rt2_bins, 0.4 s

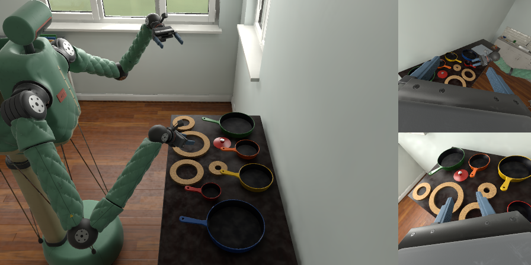R 732 -125 214, 63 51 -59, 62 -78 -1, 53. L 654 303 510, 49 -83 -25, -85 -52 7, 110. Camera 709 -1316 1267, 5 76 -65, 100 -5 2

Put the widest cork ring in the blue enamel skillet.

0 158 176 77 118 139 124 132 128 128 128 128 128 128 0
